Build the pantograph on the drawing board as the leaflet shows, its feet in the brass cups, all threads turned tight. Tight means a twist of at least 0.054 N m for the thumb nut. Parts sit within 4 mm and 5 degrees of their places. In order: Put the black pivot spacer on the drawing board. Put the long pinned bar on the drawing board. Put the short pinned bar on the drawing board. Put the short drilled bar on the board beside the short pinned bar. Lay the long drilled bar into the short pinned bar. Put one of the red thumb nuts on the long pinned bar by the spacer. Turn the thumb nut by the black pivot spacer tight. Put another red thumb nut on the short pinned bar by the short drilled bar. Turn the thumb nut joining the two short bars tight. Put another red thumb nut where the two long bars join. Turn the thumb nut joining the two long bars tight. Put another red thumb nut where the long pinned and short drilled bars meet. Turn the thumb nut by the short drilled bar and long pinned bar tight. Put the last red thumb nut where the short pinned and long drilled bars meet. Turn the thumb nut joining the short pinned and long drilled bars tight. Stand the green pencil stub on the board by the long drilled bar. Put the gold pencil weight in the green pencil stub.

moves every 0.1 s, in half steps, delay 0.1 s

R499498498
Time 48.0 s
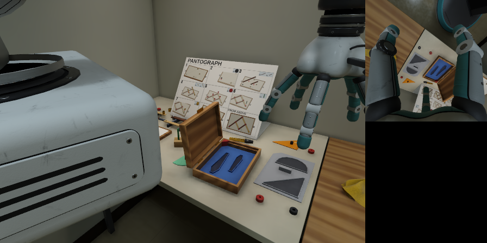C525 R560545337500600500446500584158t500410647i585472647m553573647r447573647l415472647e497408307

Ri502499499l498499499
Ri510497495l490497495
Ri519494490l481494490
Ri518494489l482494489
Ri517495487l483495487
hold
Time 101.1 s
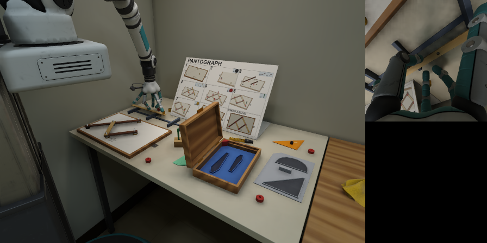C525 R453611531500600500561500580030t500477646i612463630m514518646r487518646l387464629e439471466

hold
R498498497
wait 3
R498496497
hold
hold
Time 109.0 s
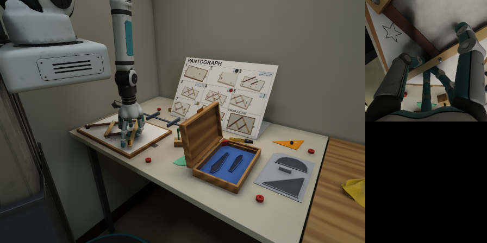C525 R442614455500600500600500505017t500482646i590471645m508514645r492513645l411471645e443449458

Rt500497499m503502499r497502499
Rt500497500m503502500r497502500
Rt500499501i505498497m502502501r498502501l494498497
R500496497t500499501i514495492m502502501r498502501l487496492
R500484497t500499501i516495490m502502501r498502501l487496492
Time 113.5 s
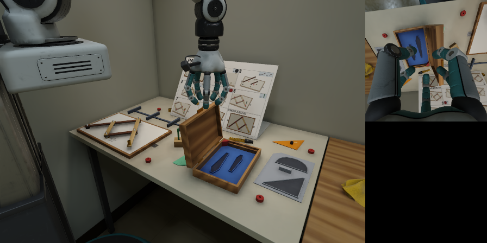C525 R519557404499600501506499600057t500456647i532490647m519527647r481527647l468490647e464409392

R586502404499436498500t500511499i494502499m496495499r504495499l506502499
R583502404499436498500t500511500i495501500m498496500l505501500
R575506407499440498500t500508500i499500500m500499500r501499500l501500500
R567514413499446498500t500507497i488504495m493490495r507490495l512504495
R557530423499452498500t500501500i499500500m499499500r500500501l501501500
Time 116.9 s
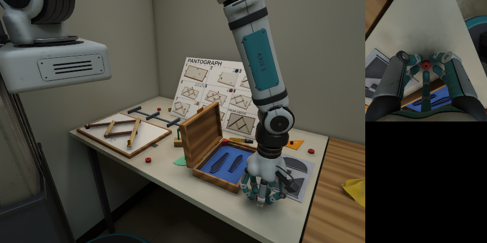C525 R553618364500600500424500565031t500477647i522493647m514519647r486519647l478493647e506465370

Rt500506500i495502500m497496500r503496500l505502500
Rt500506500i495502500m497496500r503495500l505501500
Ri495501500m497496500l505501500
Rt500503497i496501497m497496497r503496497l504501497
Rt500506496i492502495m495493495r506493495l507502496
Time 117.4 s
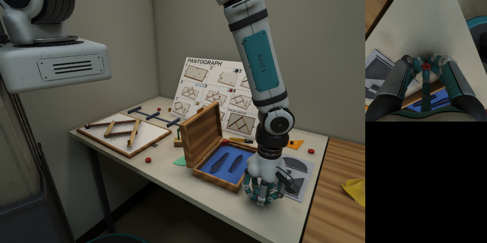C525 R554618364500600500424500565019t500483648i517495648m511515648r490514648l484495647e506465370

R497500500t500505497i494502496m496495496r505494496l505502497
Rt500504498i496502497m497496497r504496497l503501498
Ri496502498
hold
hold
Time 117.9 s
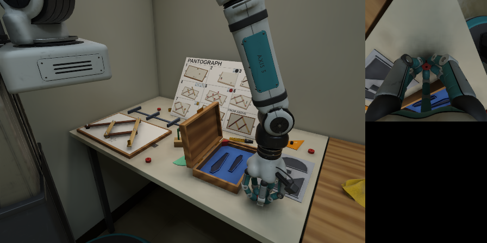C525 R553618364500600500424500565018t500484647i517495646m511514646r490514646l484495646e506466369

R498482501
R498464501
R498436501
R496414501
R497400500
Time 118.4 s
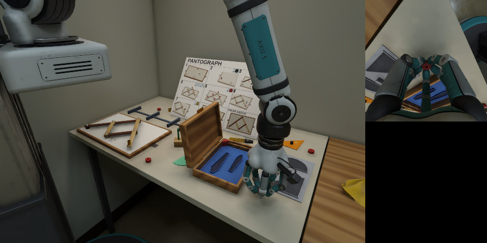C525 R553609364500600500424500565018t500484647i517495646m511515646r490514646l484495646e505459370

R494398505
R485398521501498502500i494502497m497495497r504495497l503502498
R472398543501492502500t500505497i493503496m496494497r505494496l504502498
R453398567500488500500
R437400586500484500500
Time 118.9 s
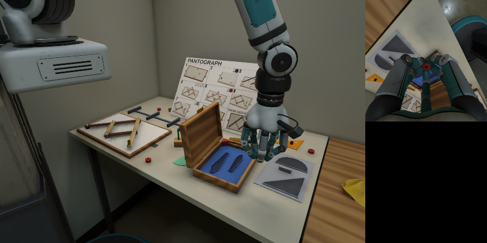C525 R549582370500600500421500562018t500484646i517495646m511514646r490514646l484495646e494437373

R427406599500478503500
R422418603500472503500
R418444601501468502500
R415472597501464502500
R413490594501458502500
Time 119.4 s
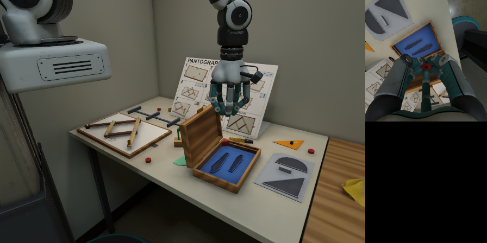C525 R529562397500600500409501541018t500484646i516495646m511514646r490514646l484495646e474415387

R412496593501454502500
R409498589501450502500
R408500588503448500500
R406500585503446500500
R405500580501446502500
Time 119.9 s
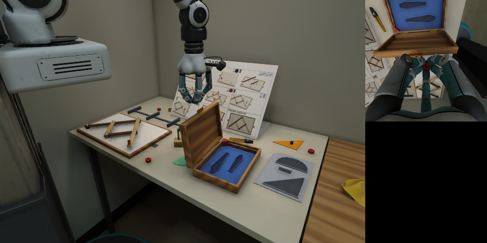C525 R505561421501600500400501498018t500484646i516495646m511514646r490514646l484495646e462409399

R403500577501448502500m495494496r506493496
R402500575501448502500
R399500572501446502500
R398500571501446502500
R396500567502446503500
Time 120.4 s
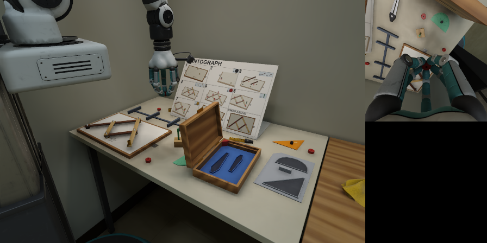C525 R479561442501600499413500451018t500484646i516495646m510514646r490513647l484495646e449407409

R393498564502448503500
R391498561503448500500
R390500559503448500500
R387500556502448503500
R385500553501450504500
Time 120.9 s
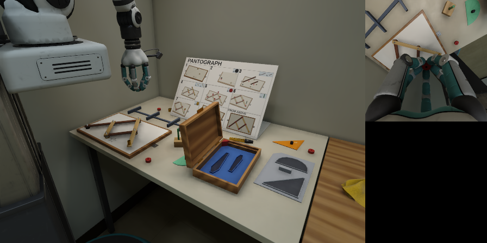C525 R450561459501600500446500416018t500484646i516495646m510514646r490513647l484495646e436406417

R384508551501452502500
R381522548501456502500
R379542545501460502500
R378560543501462502500
R377578542501462502500
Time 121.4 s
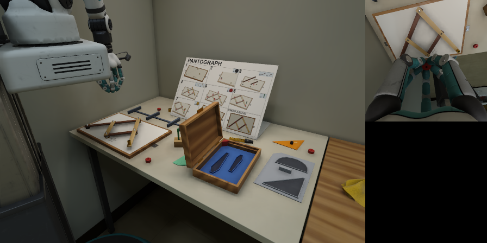C525 R418567471501600500484500401018t500484646i516495646m510514646r490513647l484495646e421410427

R374588538501464504500
R377592532501470504500
R384590529501476502500
R405582520501484502500
R432572513502488503500i494503497r506493495l503501499
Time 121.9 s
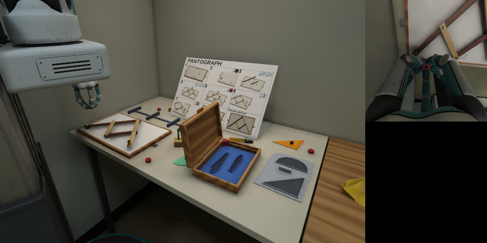C525 R386590481501600499512499401018t500484646i516495646m510514646r490513647l484495646e400430446

R463552507
R485532504501498502500
R496516501t500504499i495503498m496495497
R502510499t500503499i496502498m497496497r505495496l502501499
R502504499
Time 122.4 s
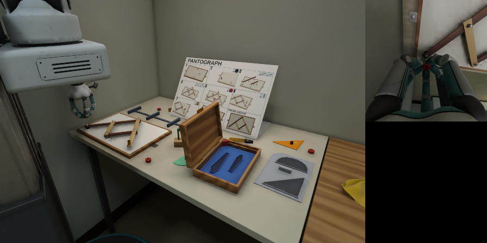C525 R379600482500600500516500401018t500483647i517495646m510514646r490513646l484495646e392441451

hold
R500500500
hold
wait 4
R502498496
R504498495
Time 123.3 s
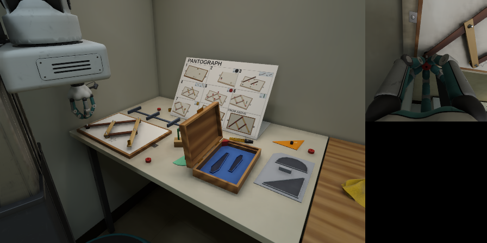C525 R379601482500600500516500401018t500483647i517495646m510514646r490513646l484495646e392442452

hold
R502500499
hold
hold
hold
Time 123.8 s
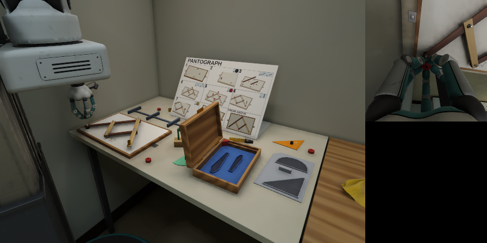C525 R379601482500600500516500401018t500483647i517495646m510514646r490513646l484495646e392442452

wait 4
Rt500504498m498496499
hold
hold
R500500497t500505498i494503497m496496497
R499504496
R498508497m496495497
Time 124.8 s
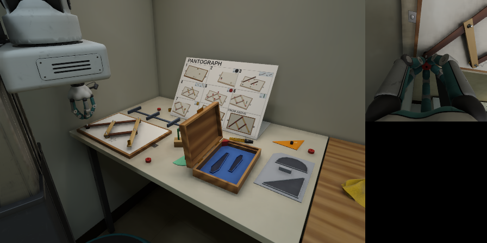C525 R379601482500600500516500401018t500483647i517495646m511514646r490513646l484495646e392442452

R499514498t500505497l503501498
R500518497
R502520499
R502520499
R502520499
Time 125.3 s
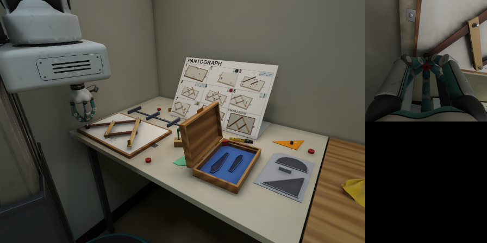C525 R379605482500600500516500401018t500484646i517495646m511514646r490514646l484495646e391445454

R502516499
R500514497
R500508497
R500504497
hold
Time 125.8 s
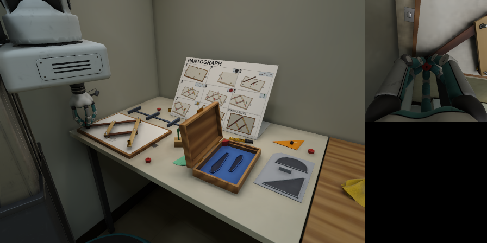C525 R379610482500600500516500401018t500484646i517495646m511514646r490514646l484495646e390449455

Rm496495497
Rt500506497i493503496m495494496r506493496l503502499
Ri492504495l504502498
R500500497500508500500t500507497m495493496r506493495
R500498497500542500500l505502498
R500498497500580500500
R500498497500600500500
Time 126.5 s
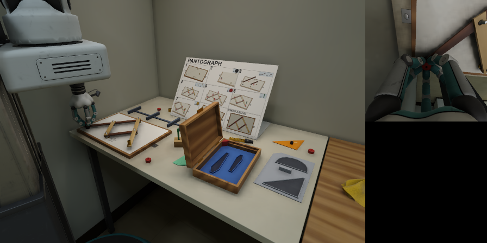C525 R379610482500600500503500400017t500484647i517495646m511514646r491513646l484495646e390449455

R500498497500604500500
R500498497500604500500
R500498497500604500500
R500498497500606500500
R500498497500606500500
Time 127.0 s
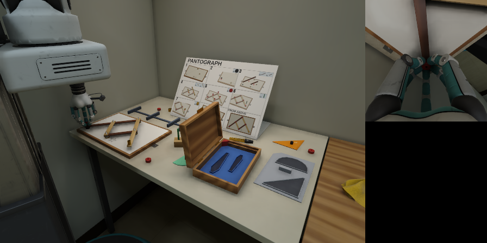C525 R379610482500600500421500439017t500484647i516495646m511514646r491513646l484495646e390449455

R499498496500604500500
R499498496500604500500
R500498497498604501500
R500498497498604501500
R499498496500604500500
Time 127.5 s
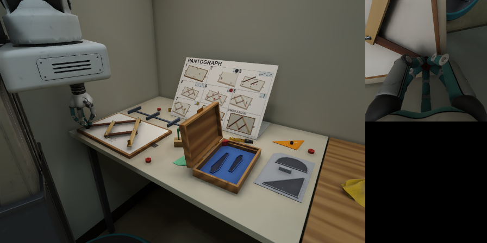C525 R379610482500600500405500530017t500484647i516495646m510514646r490513646l484495646e390449455

R498498497500604500500
R499498498501604502500
R499498498501604502500
R499498498500604500500
R499498498500604500500t500505497i495502498m496495497r506495497l504501498
